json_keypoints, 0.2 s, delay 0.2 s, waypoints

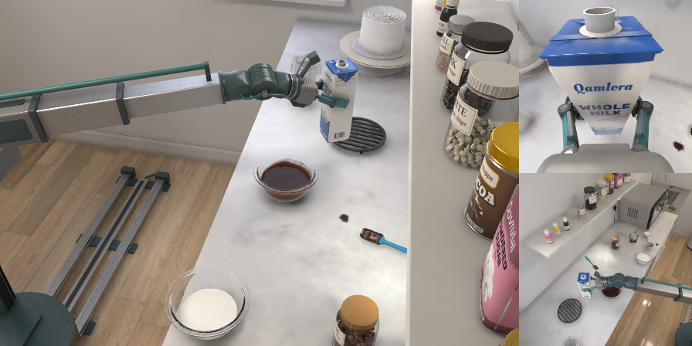R 1036 415 236, 83 45 -34, 47 -88 -1, 66. Camera 1086 -804 986, -16 74 -65, 98 22 0
{"arm": {"points": [936.2, 361.4, 276.3, 1015.3, 453.0, 236.2, 1055.9, 377.1, 235.3]}}

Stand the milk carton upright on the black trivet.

{"arm": {"points": [983.2, 468.1, 264.4, 1064.4, 556.7, 225.6, 1101.3, 486.9, 223.8]}}
